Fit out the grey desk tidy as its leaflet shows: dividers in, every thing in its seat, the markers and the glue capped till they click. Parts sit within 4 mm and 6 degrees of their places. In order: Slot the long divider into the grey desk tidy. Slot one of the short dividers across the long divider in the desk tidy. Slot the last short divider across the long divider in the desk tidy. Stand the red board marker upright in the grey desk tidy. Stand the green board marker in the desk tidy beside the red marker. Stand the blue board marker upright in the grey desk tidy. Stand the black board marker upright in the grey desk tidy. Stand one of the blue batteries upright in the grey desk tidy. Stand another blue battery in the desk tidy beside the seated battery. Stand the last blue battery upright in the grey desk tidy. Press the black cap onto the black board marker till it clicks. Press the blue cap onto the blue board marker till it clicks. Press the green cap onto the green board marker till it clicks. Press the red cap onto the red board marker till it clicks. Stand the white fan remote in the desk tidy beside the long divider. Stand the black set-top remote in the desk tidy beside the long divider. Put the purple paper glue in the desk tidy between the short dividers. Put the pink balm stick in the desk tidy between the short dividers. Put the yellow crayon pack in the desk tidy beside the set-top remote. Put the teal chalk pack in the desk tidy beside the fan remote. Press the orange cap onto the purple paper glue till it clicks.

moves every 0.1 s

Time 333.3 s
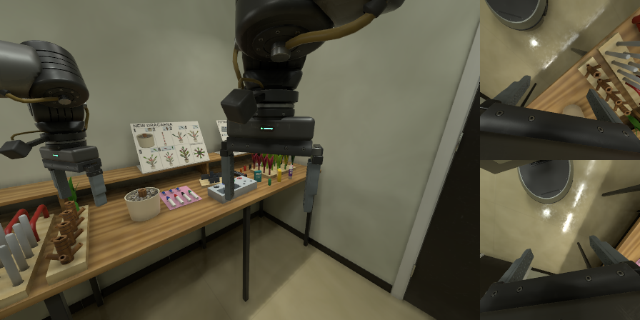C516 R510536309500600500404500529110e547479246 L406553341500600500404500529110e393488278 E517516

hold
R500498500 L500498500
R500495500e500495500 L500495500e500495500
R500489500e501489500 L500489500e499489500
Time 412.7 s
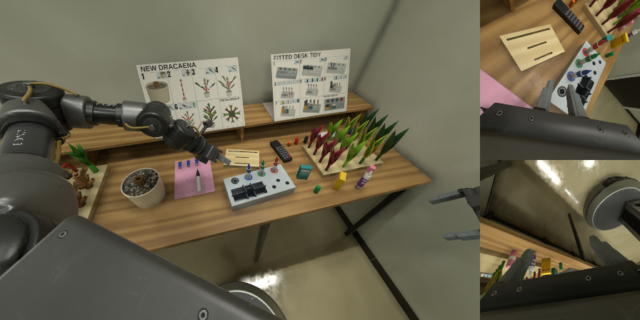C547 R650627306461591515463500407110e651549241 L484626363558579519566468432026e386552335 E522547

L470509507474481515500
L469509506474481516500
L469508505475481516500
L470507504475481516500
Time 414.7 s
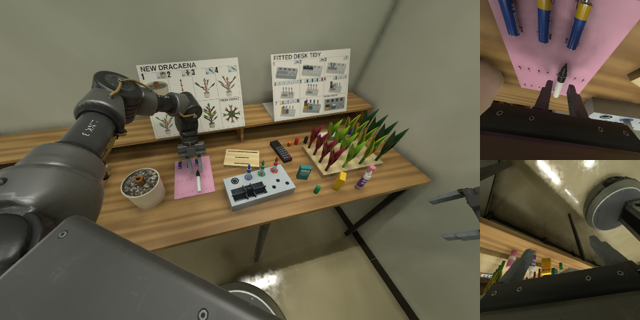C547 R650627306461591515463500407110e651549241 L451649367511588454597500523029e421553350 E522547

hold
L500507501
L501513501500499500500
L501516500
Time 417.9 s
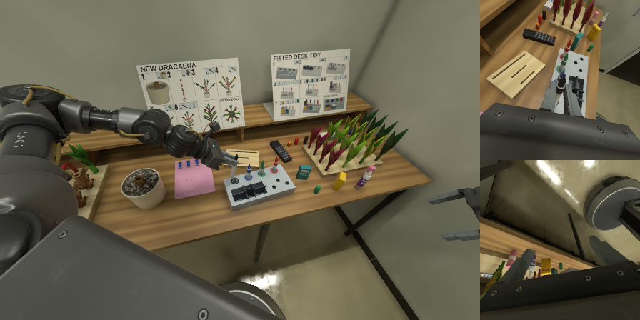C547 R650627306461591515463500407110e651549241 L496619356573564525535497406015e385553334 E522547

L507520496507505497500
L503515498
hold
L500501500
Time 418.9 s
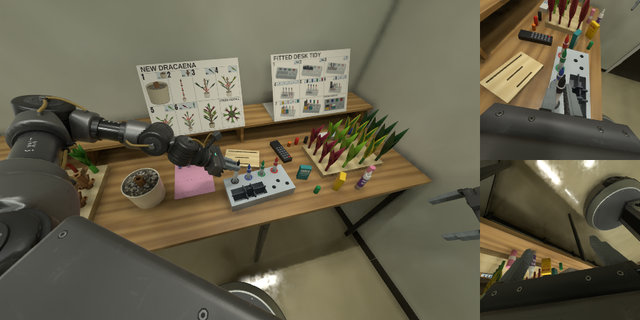C547 R650627306461591515463500407110e651549241 L497625355574562525532500405015e386559334 E522547

L502502500
L503501501
L502502501500500499500
L500502500501500497500
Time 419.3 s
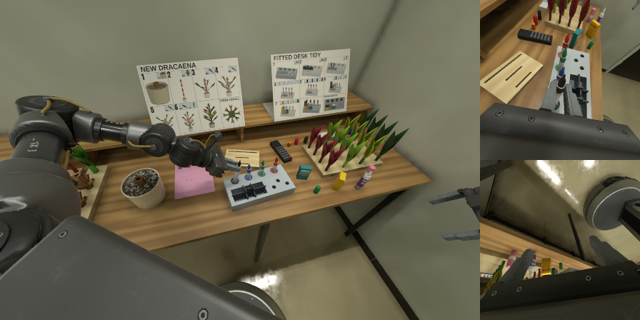C547 R650627306461591515463500407110e651549241 L498626356574562525532500405015e387560335 E522547

L497502499501500495500
L496502498502500495500
L496502499502500495500
L496502498502500495500
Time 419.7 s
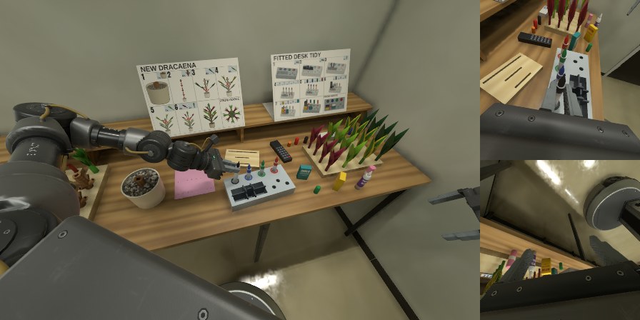C547 R650627306461591515463500407110e651549241 L497626355578556527532500405015e384563332 E522547

L495502499501500495500
L496502498501500495500
L496503498502500495500
L496503498502500495500
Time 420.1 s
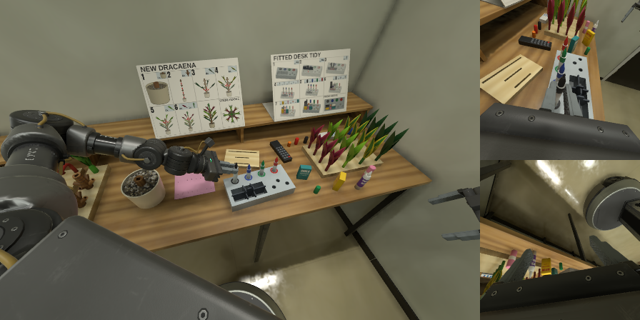C547 R650627306461591515463500407110e651549241 L495627354582550528532500405015e380566329 E522547

L497504499501500496500
L498504500
L499505500
L500505500
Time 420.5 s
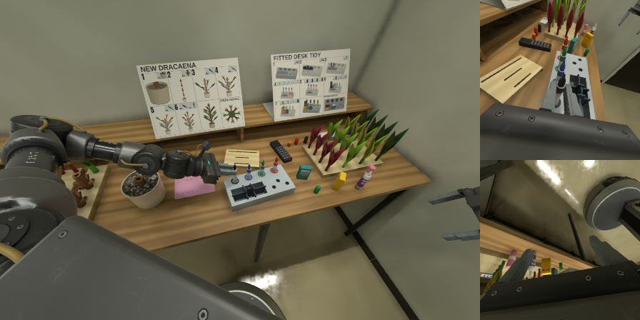C547 R650627306461591515463500407110e651549241 L494629354584547528532500405015e379568328 E522547

L500505500
L500505500
L500505500
L500505499
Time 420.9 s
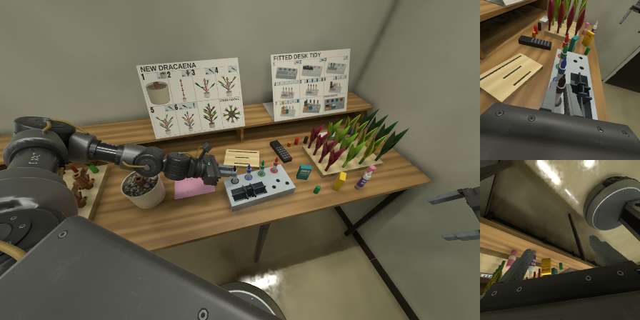C547 R650627306461591515463500407110e651549241 L494631354583547528532500405015e380570328 E522547

L500505499
L500505500
L500505500
L500505500e503499503
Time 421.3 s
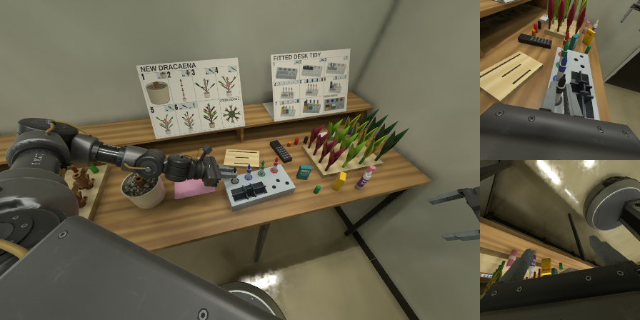C547 R650627306461591515463500407110e651549241 L494633354584547528532500405015e380571328 E522547

L500504500e501499502
Le501500501
L499503500
hold
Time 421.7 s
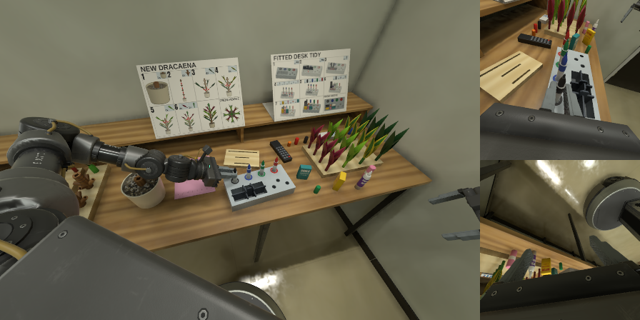C547 R650627306461591516463500407110e651549241 L494634354584547528532500405015e381570329 E522547

hold
L500500500500500500500
hold
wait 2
L500500500500500500511
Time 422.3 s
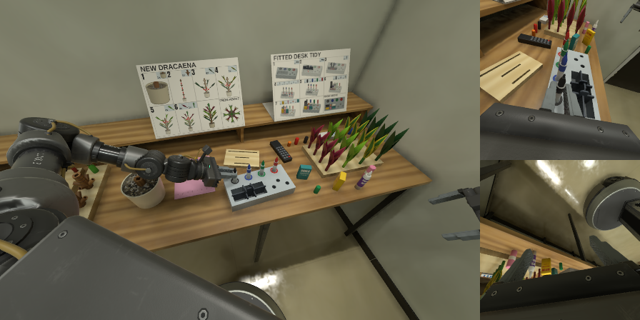C547 R650627306461591515463500407110e651549241 L494634354584546528532500405015e381570328 E522547

hold
hold
hold
L498498499
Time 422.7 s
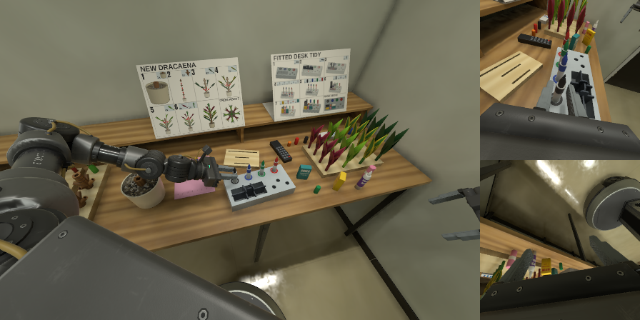C547 R650627306461591515463500407110e651549241 L494634354584546528532500405026e381570328 E522547

L488492496500500501500
L479483495
L479472499498497502500
L483468508494492503500
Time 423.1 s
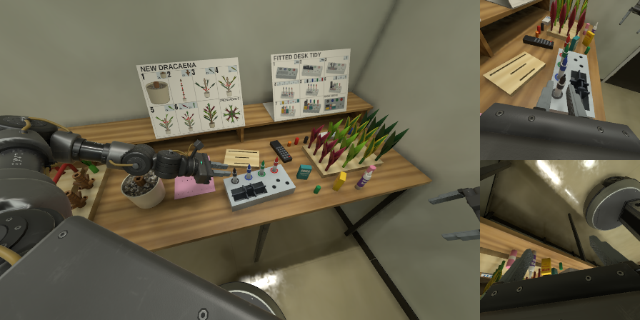C547 R650627306461591515463500407110e651549241 L488628353583548529534499406026e374566324 E522547

L482478519489485505500
L477492528486480506500
L472504532484476508500
L470511532483473509500e508484510
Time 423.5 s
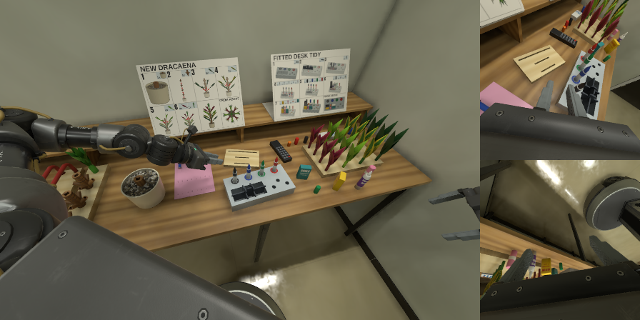C547 R650627306461591515463500407110e651549241 L477623364567562540561486422026e372559322 E522547

L470514532483472509500
L470516531483472509500
L470516530483471510500
L469515528484471510500
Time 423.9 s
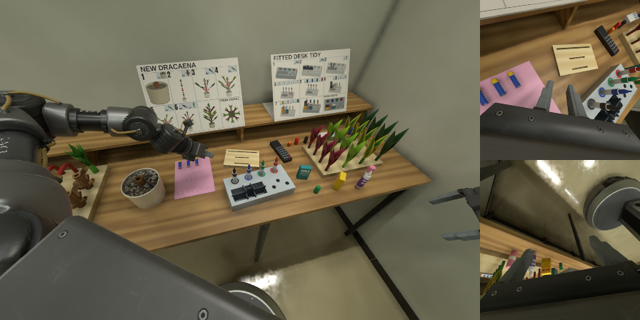C547 R650627306461591515463500407110e651549241 L465629376541579545587480455026e378554328 E522547

L470515526485471510500
L469516525485471511500
L470516523485471511500e537489525
L471518522485471511500e540490524
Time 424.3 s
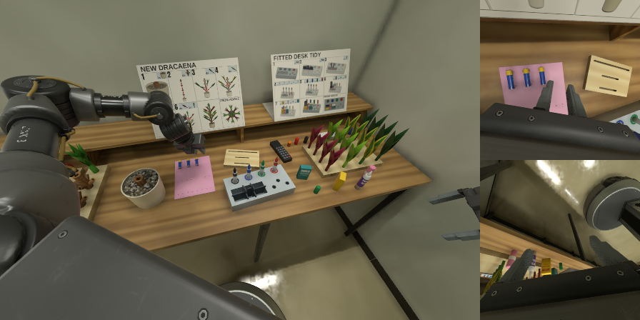C547 R650627306461591515463500407110e651549241 L453635386513592538599487497026e389550337 E522547

L474526518486473511500e540500522
L478532514488478510500e537510519
L486533508493486506500e526514513
L493527504497493503500e514513507
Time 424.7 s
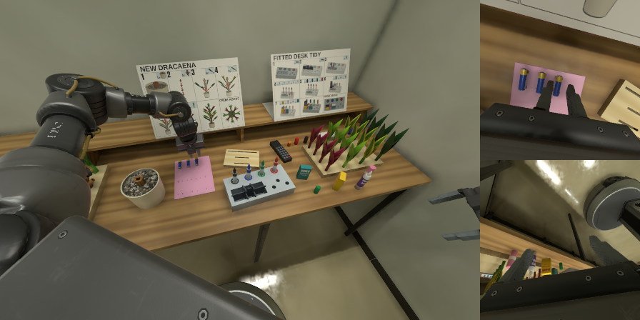C547 R650627306461591515463500407110e651548240 L445647391494597526597499524026e403551344 E522547

L497516500
hold
hold
hold
L500501500
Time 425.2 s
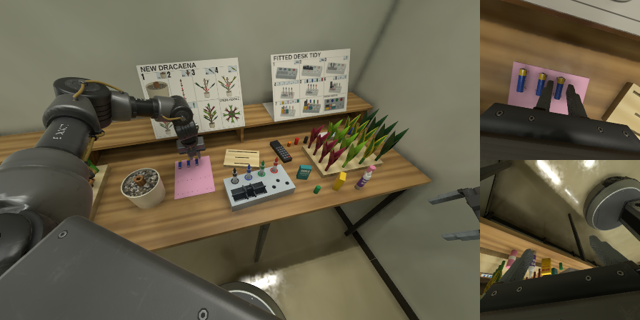C547 R650627306461591515463500407110e651549241 L445650391494597525597500525026e404554345 E522547

L501506500
L501511500
L501514500
L501512500
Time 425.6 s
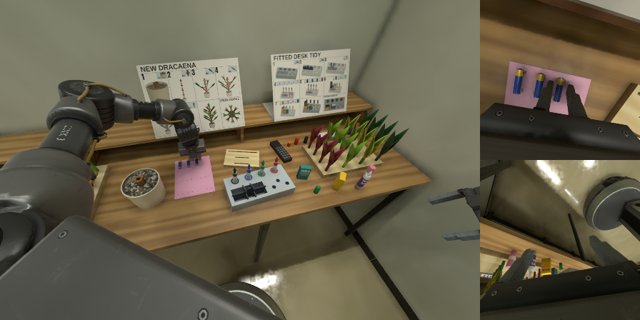C547 R650627306461591515463500407110e651549241 L445653391494597525597500525026e405556345 E522547

L501508500
L500502500500500500474
L500500500
hold
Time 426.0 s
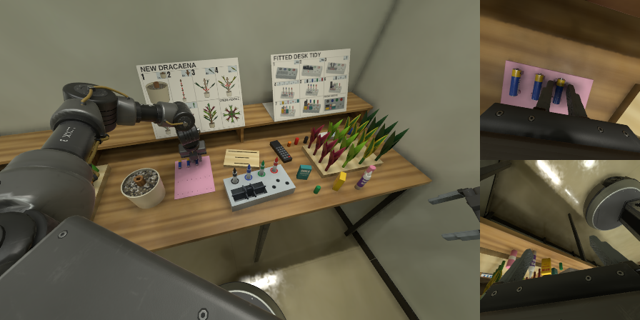C547 R650627306461591515463500407110e651549241 L445655391494597525597500525025e406557345 E522547

hold
hold
hold
L500499499
L501494496
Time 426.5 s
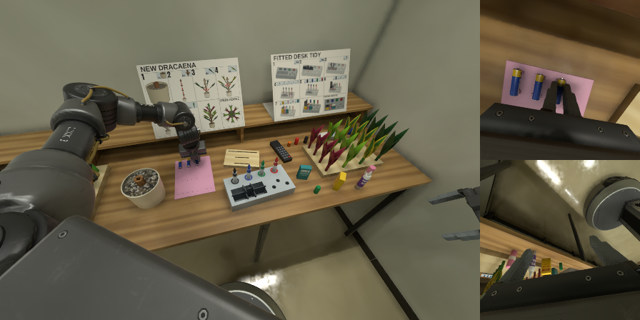C547 R650627306461591515463500407110e651549241 L445655391494597525597500525012e406557345 E522547

L502489491
L506491477
L509496463
L511500455
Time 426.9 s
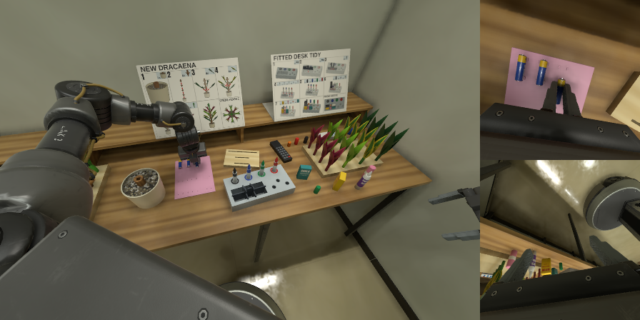C547 R650627306461591515463500407110e651549241 L448652383494596526597500525012e403556344 E522547

L511501457
L508506470
L504510485e504502502
L501508495e502503501
